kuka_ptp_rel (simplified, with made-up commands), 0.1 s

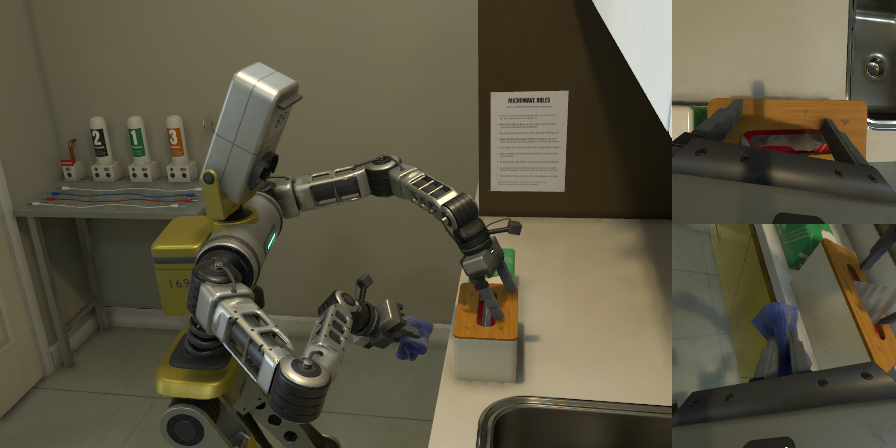R joints 73 51 -93 139 -157 56 14, 397 -48 53, 62 52 -59, 75 -18 64, 16. L joints 100 9 -96 69 -98 71 45, 593 -15 119, 42 -13 -90, -30 -95 0, 110. Torso joints 362. Base. Camera 471 -1415 881, -14 91 -38, 99 12 -8

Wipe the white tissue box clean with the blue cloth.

R: GRIP(8.8)
